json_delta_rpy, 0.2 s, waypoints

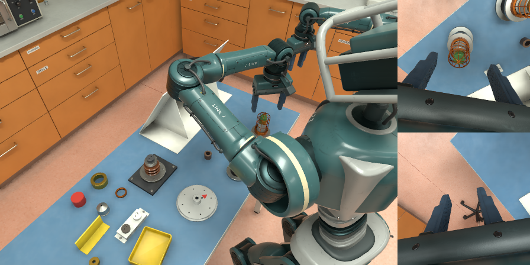R 500 -261 202, 1 0 -100, 0 100 0, 41. L 348 -8 207, 1 -1 -100, 34 94 0, 78. Base. Camera -211 545 868, 61 -32 -72, -47 -88 0

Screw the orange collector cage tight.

{"right": {"position": {"x": 0.1, "y": 0.0, "z": 0.3}}, "left": {"position": {"x": -18.5, "y": 14.6, "z": 22.2}, "rotation": {"roll": 0.3, "pitch": 0.5, "yaw": 8.1}}, "base": {"forward": 0.1, "left": 0.2, "turn_left": 0.0}}
